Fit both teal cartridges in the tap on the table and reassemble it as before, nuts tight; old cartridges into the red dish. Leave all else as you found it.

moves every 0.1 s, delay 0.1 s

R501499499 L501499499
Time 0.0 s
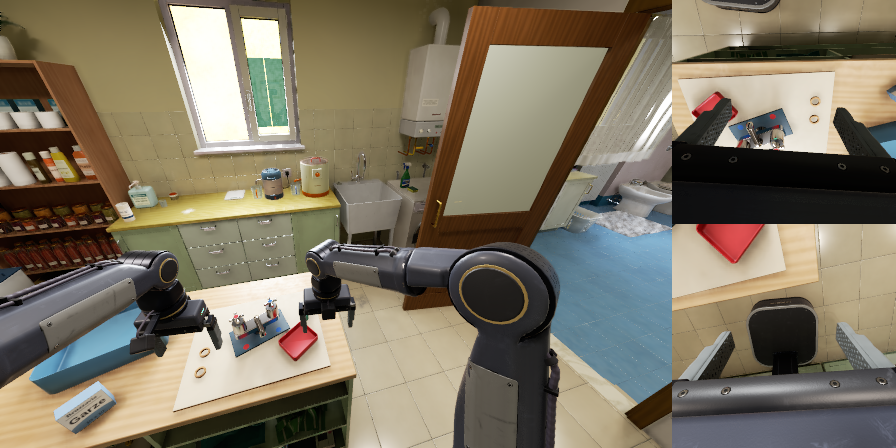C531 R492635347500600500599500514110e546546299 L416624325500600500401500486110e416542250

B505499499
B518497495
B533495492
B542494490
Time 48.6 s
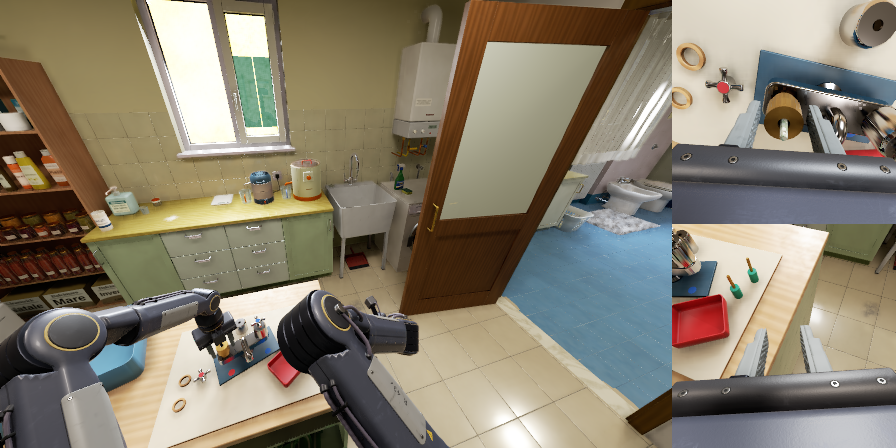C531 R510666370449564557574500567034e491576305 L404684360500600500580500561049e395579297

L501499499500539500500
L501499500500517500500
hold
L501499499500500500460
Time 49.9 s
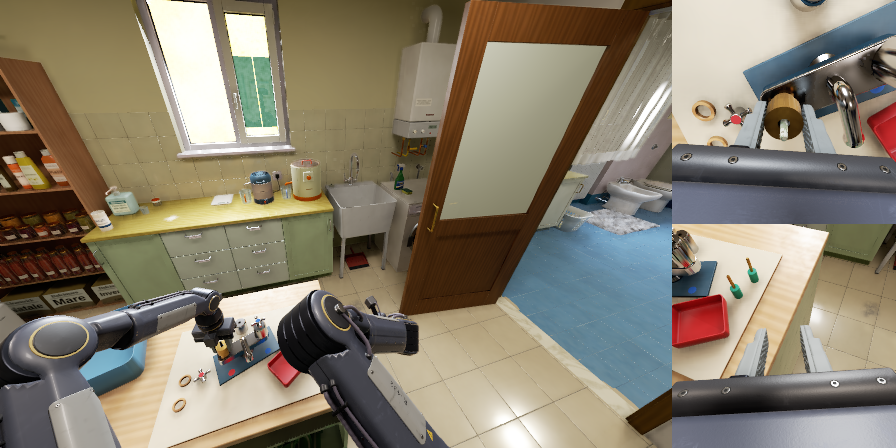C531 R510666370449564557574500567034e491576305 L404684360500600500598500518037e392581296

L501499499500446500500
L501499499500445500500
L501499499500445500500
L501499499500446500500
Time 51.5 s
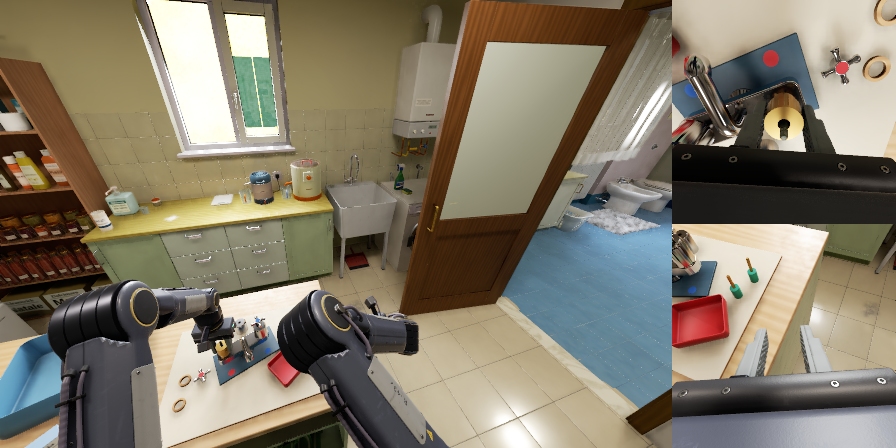C531 R510666370449564557574500567034e491577305 L404684360500600500404500473037e416570305

L500499500501445500500
L500499500501446500500
L500499500500445500500
L500499500500445500500
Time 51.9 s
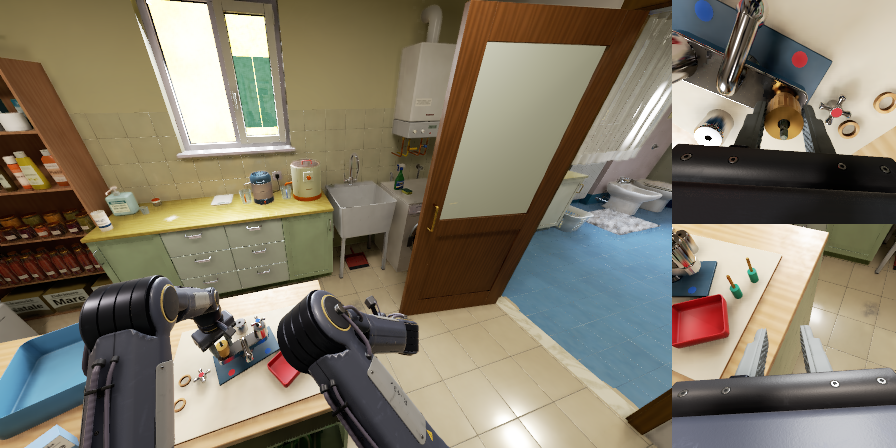C531 R510666370449564557574500567034e491576305 L404684360500600500453500412037e424570308

L500499500500445501500
L500498500500445501500
L500498499501445500500
L500498499501446500500
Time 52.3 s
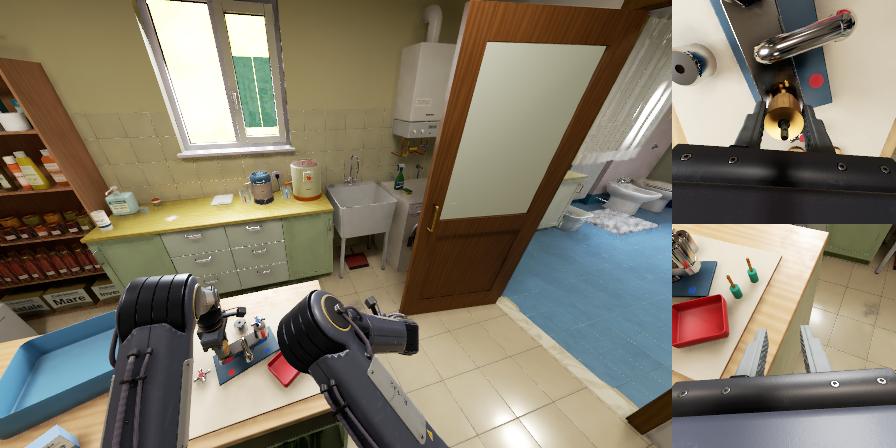C531 R510666370449564557574500567034e491576305 L404684360500600499533499406037e432571311

L500498499500445500500
L501497499500446500500
L501497499500447501500
L501498499500462500500
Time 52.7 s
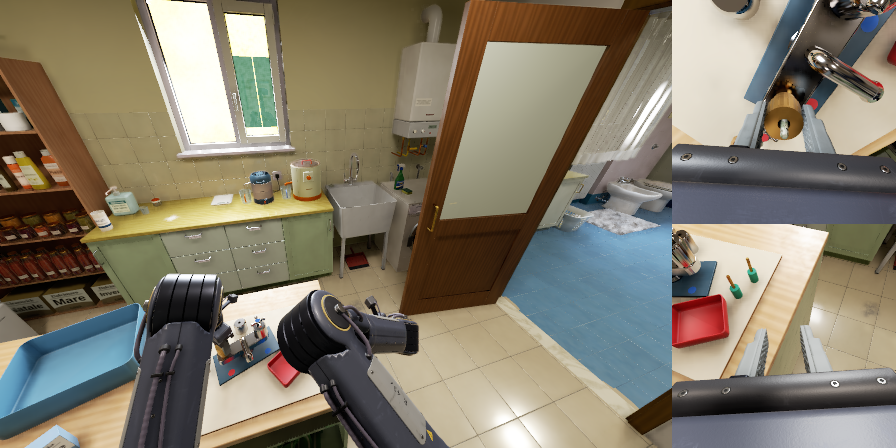C531 R510666370449564557574500567034e491576305 L404683360500600500591500459037e440572313

L501499499500484500500
L500499499
hold
hold
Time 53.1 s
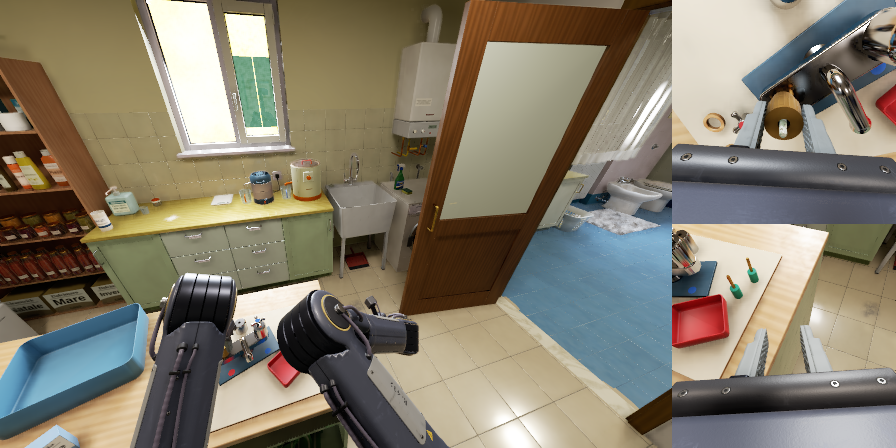C531 R510666370449564557574500567034e491576305 L404683360500600500600500492037e444574314

hold
hold
L500499498
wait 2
L500486499
L500472499
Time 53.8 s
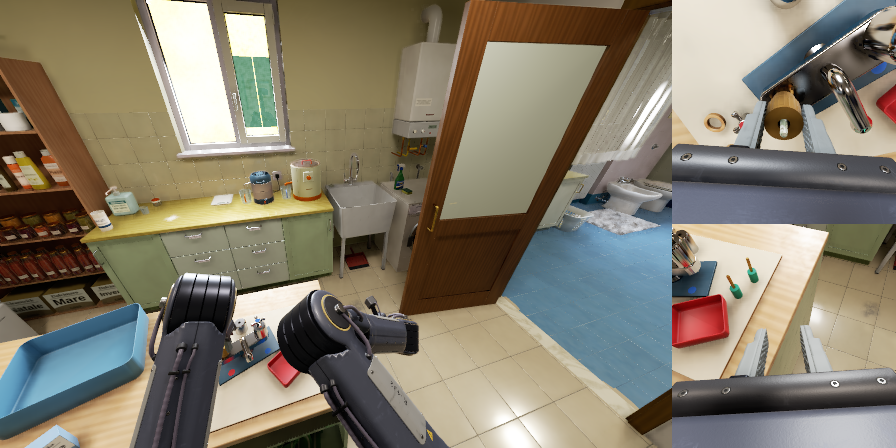C531 R510666370449564557574500567034e491576305 L404683360500600500600500492037e443574314

L501458499
L502453498
L501458493500502500500
L502474486500506500500
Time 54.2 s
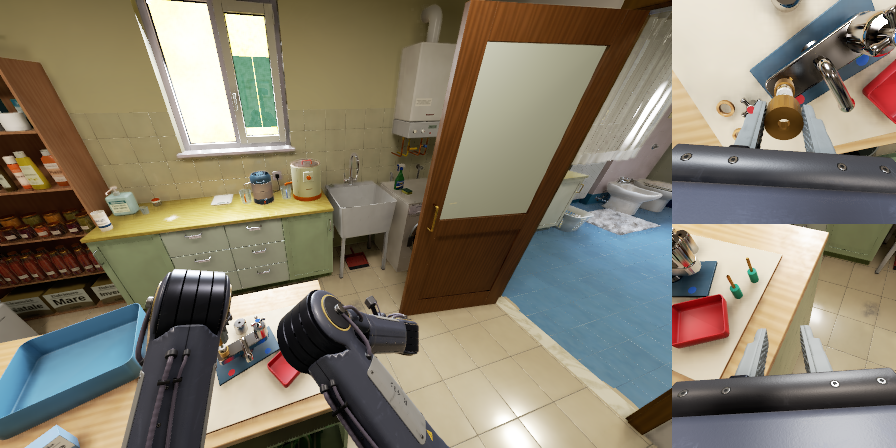C531 R510666370449564557574500567034e491576305 L404668360500600500600500492037e445565308

L502501479500511500500
L502526473499514500500
L502539470499515500500
L503541469500516500500
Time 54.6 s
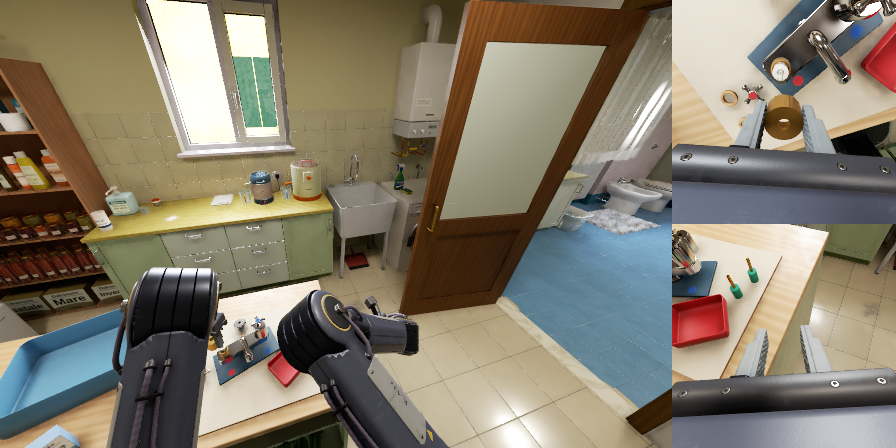C531 R510666370449564557574500567034e491576305 L405667352500600500598500478037e444560303

L503541469501516500500
L503539470500515500500
L503539471500515500500
L503536476500513500500
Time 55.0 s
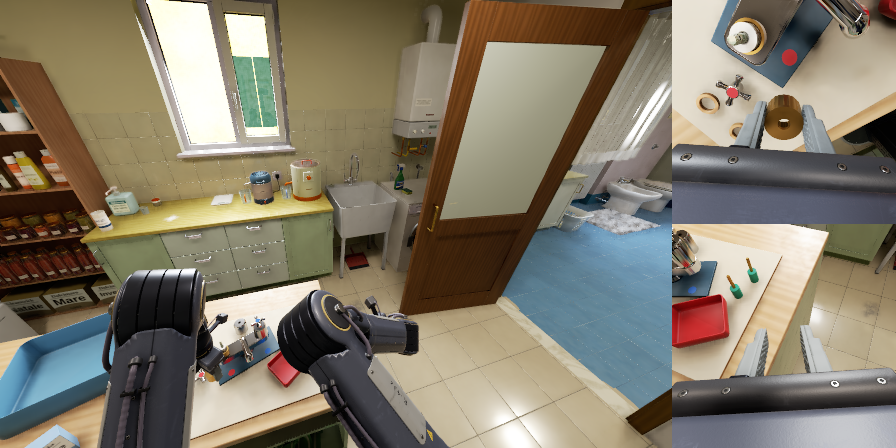C531 R510666370449564557574500567034e491576305 L406685339500600500590500456037e438563305

L502530485
L501523494500502500500
L501515499
L500509499
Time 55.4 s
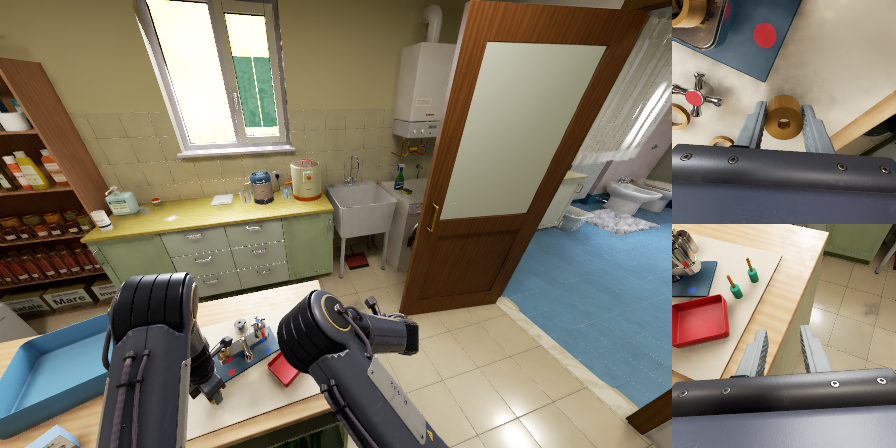C531 R510666370449564557574500567034e491576305 L406699332500600500584500445037e431569309

L500503499
hold
hold
L500499499
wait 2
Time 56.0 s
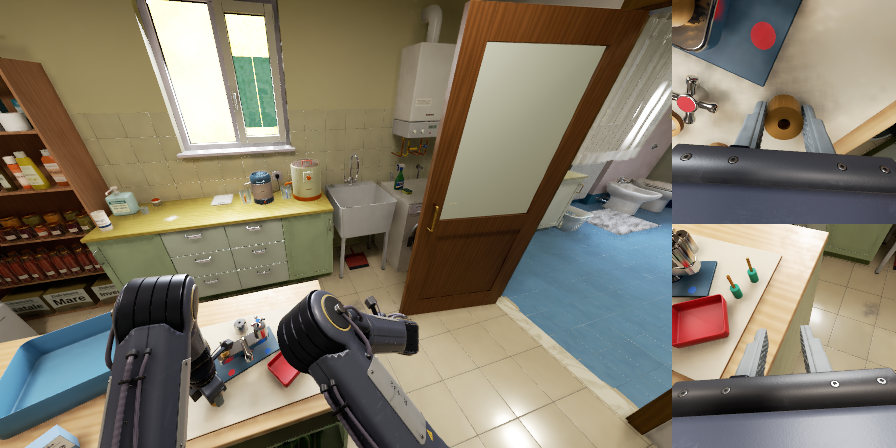C531 R510666370449564557574500567034e491577305 L406701332500600500584500445037e430571310

hold
L501499500500500500513
hold
hold
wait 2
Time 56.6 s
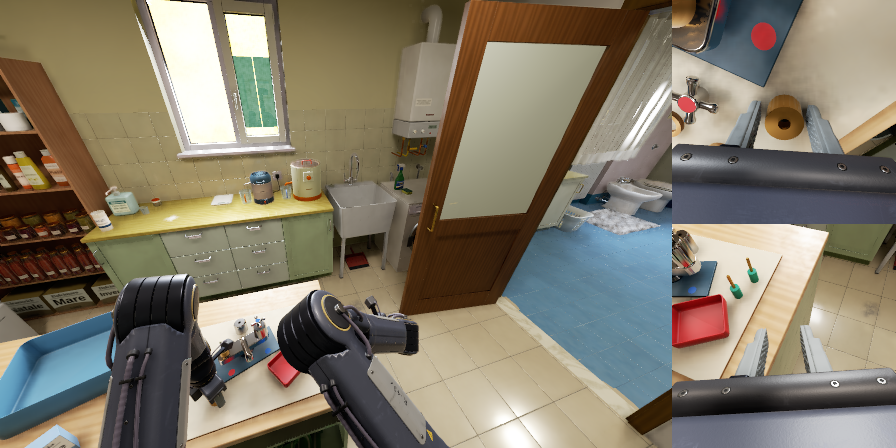C531 R510666370449564557574500567034e491576305 L406701332500600500584500445050e430571310

hold
L500495499
L500484499
L501471500
L501459503
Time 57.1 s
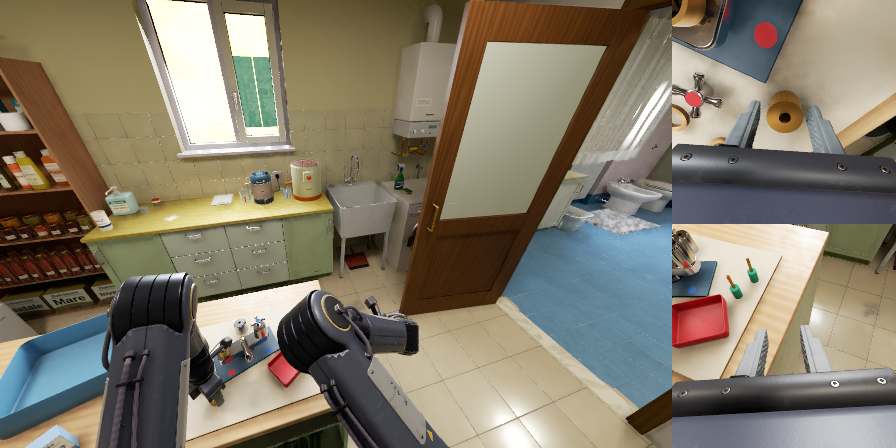C531 R510666370449564557574500567034e491576305 L406697332500600500584500445050e431569309

L500454508500502500485
L500462514500508500500
L499471520500513501500
L498475527500517501500
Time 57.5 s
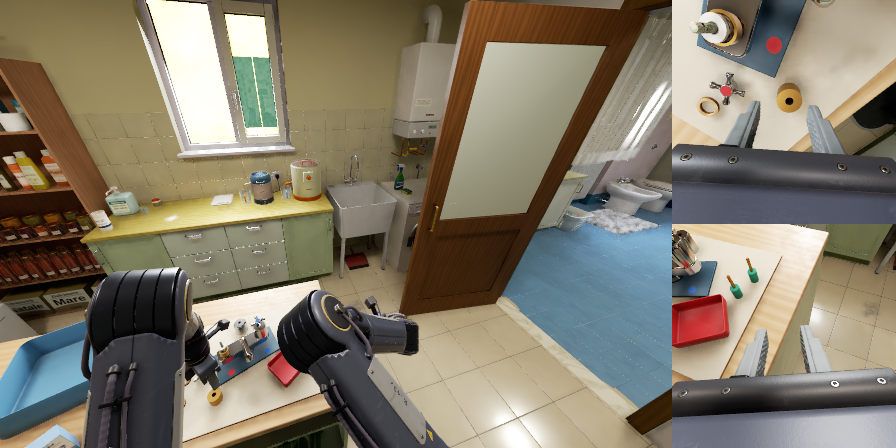C531 R510666370449564557574500567034e491577305 L406680337500600500579500439047e436559301

L498475532500518500500
L498476533500518500500
L498477532500517500500
L499480528500517500500
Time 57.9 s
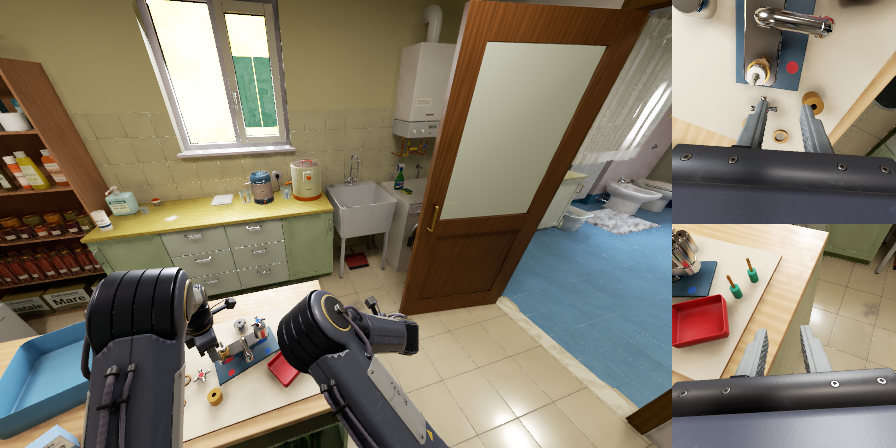C531 R510666370449564557574500567034e491577305 L405670351500600500561500421035e437558301

L499488523500515500500
L499503514
L499512507
L500508502
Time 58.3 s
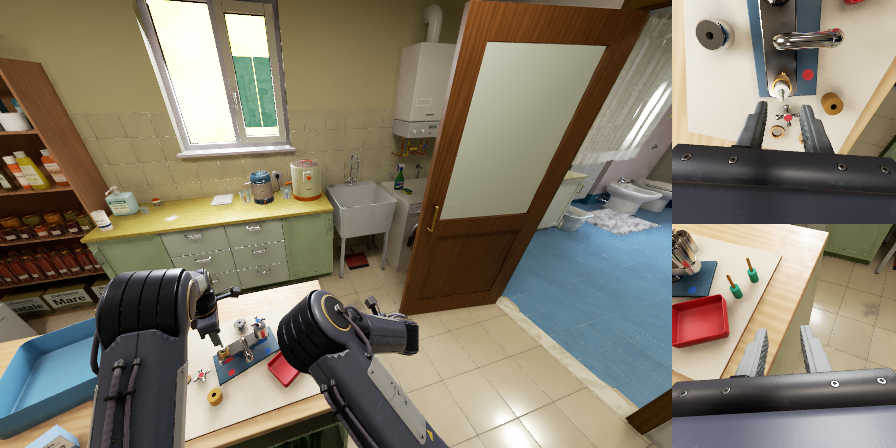C531 R510666370449564557574500567034e491576305 L404668359500600500547500412035e435562303

L501502500
hold
hold
L501502499
L501505499
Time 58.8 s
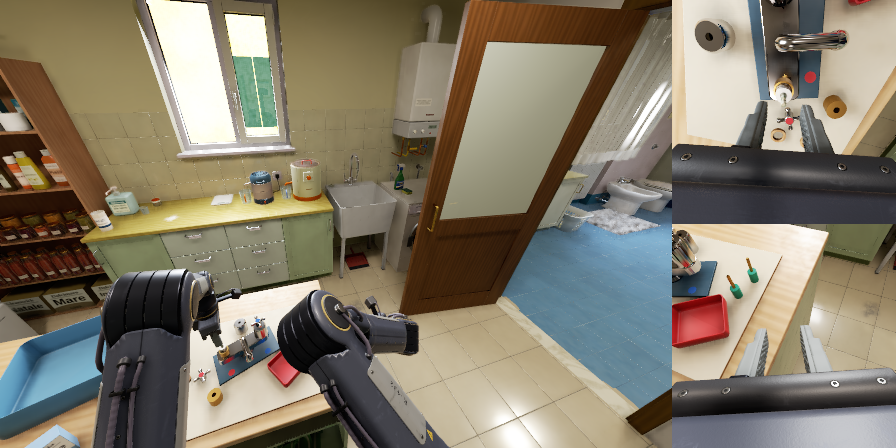C531 R510666370449564557574500567034e491576305 L404669360500600500547500412035e435563305

L501511499
L501516499
L501519499
L500518499
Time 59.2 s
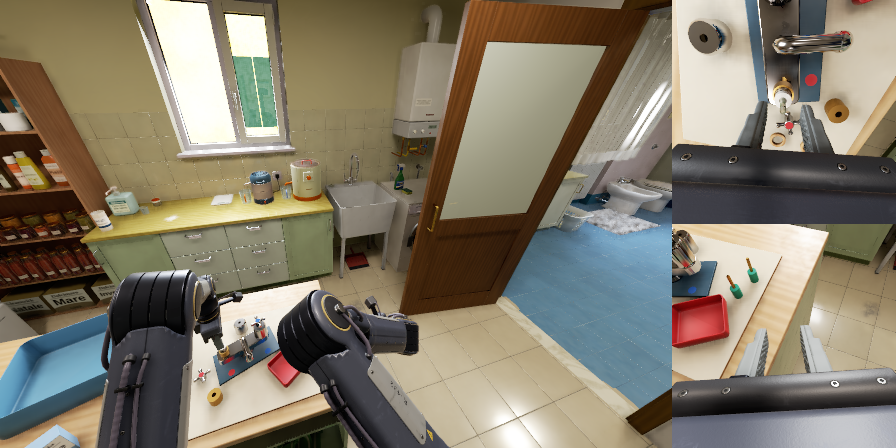C531 R510666370449564557574500567034e491576305 L404674360500600500547500412035e435565307

L500513499
L501508500
L501504499
hold
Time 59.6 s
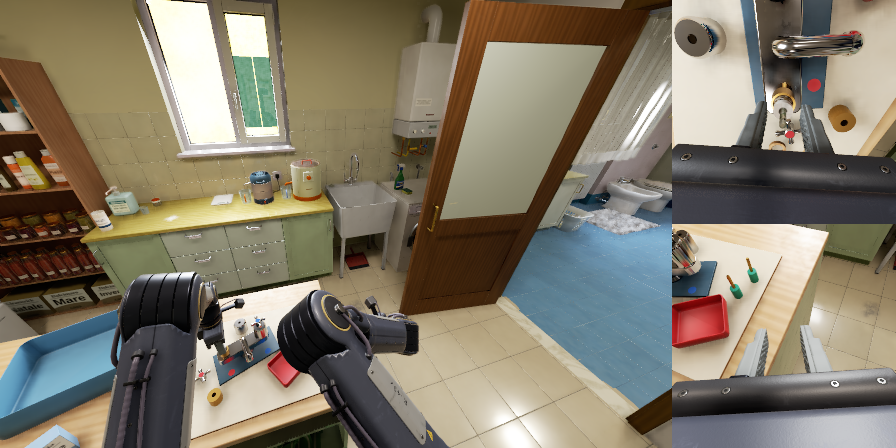C531 R510666370449564557574500567034e491576305 L404680360500600500547500412035e434569309

L500499499
L500499500500500500483
hold
L501499499
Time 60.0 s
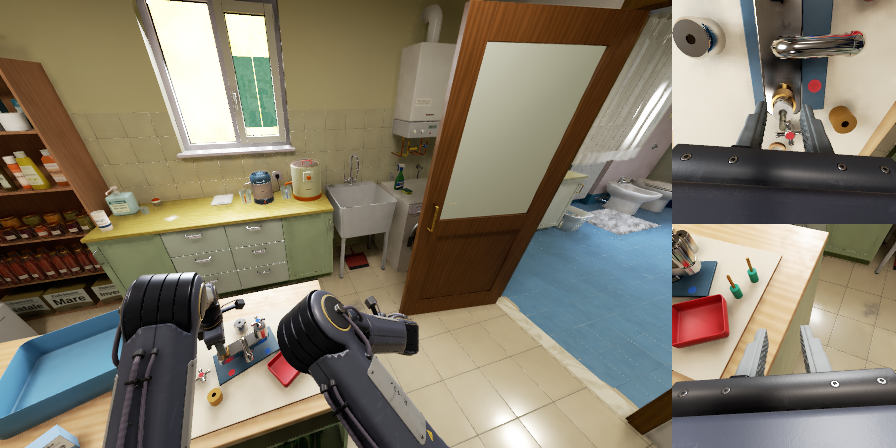C531 R510666370449564557574500567034e491576305 L404681360500600500547500412035e434569310

hold
R502500500 L501498499
R511502506 L501491499
R521504512 L501483499
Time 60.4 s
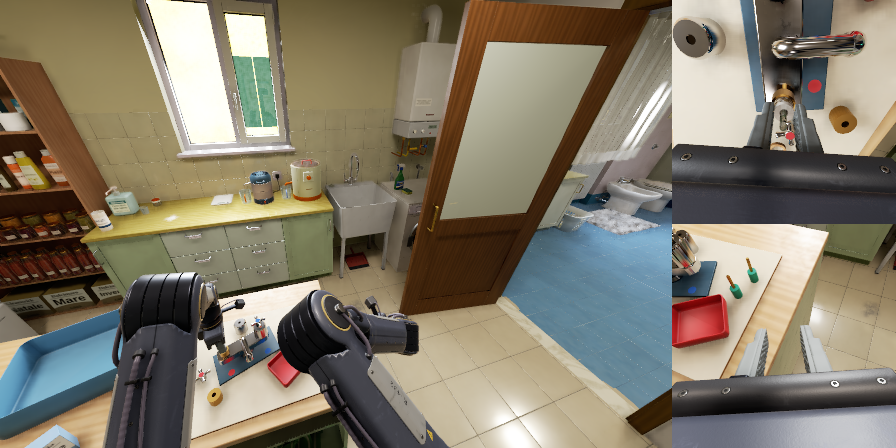C531 R510666370449564557575500567034e491577305 L404681360500600500547500412021e434569310

R528505515e517510525 L501479499
R530505517e518513526 L501477499
R531506518e521513526 L501471499
R530506517e522512524 L505468501
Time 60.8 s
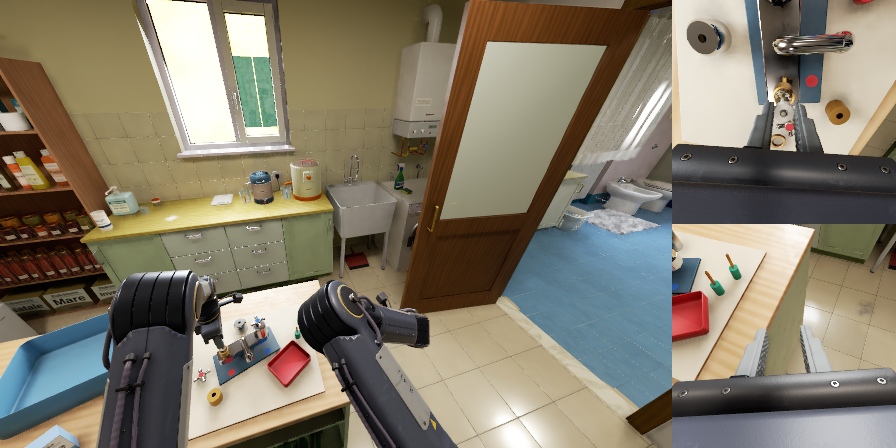C531 R521668377449564557574500567034e498580315 L404672360500600500547500412021e435565306

R527505515e519511520 L520475507500499500500
R522504512 L536488513500497500500
R513502507 L545500517500496500500
R505500502 L547505518500496500500
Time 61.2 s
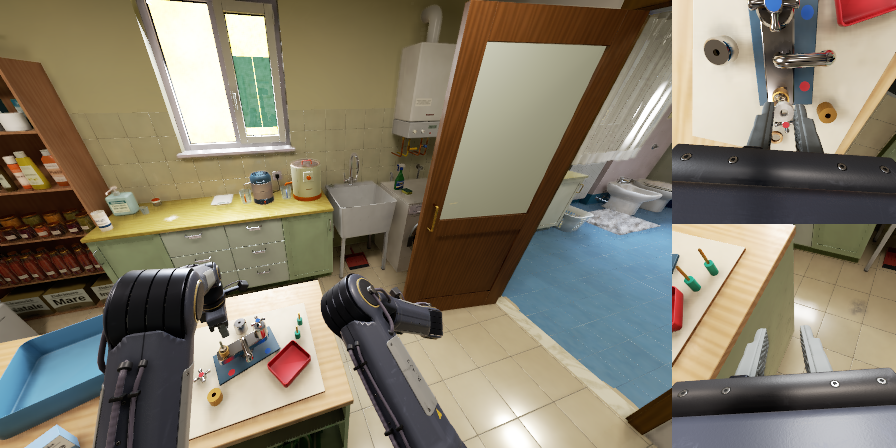C531 R532671384449564557574500567034e506585324 L412663363500600500549500413021e440561303

L548507518500496500500
L548507518501496500500
L548508518501496500500
L548508518500496500500
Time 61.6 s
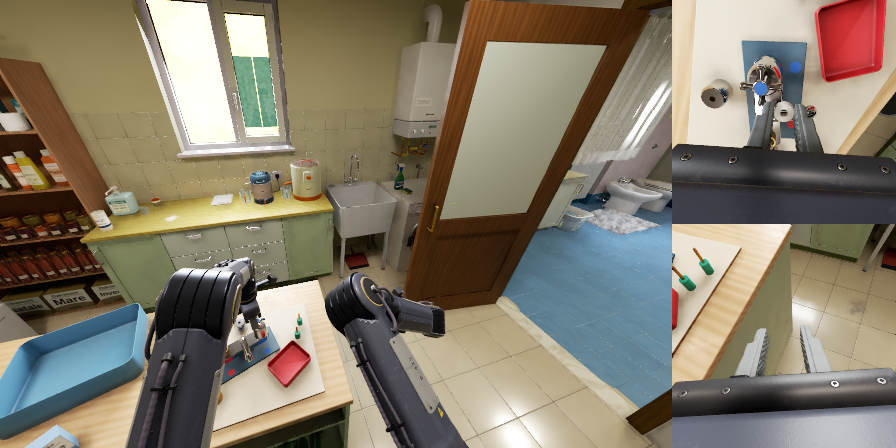C531 R533671384449564557574500567034e507585324 L432666371500600500554500416021e451565307

L548507518500496499500
L547508518500496499500
L540516515501497500500
L531525511501498500500
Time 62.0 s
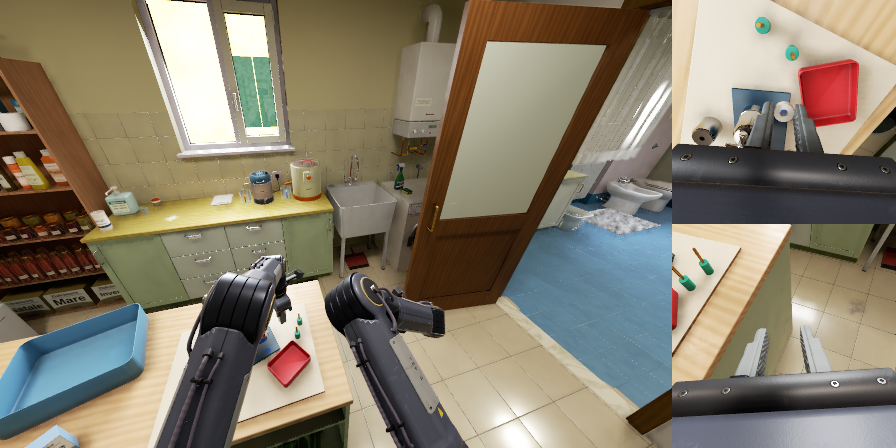C531 R533671384449564557574500567034e507585324 L453669379500600500559500420021e462572311

L518527506
L505523502500499500500
L499513500
hold
